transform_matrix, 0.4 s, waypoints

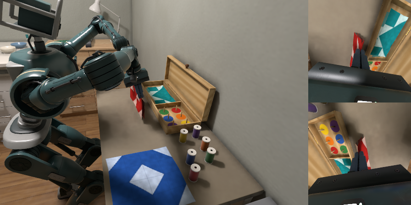R 429 -125 947, 24 0 -97, -97 -2 -24, 2. L 420 65 947, 25 0 -97, 97 1 25, 2. Base. Camera 249 -860 1354, 28 82 -51, 95 -29 5
right matrix: 0.022 -0.970 0.244 0.429 -1.000 -0.022 0.002 -0.125 0.004 -0.244 -0.970 0.947; gripper: 0.002
left matrix: -0.011 0.969 0.248 0.420 1.000 0.010 0.004 0.065 0.001 0.248 -0.969 0.947; gripper: 0.002
base: 0.000 0.000 0.000

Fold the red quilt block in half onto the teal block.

right matrix: 0.020 -0.957 0.289 0.448 -1.000 -0.021 0.001 -0.068 0.005 -0.289 -0.957 0.945; gripper: 0.001
left matrix: -0.010 0.956 0.295 0.441 1.000 0.009 0.004 0.121 0.002 0.295 -0.956 0.945; gripper: 0.001
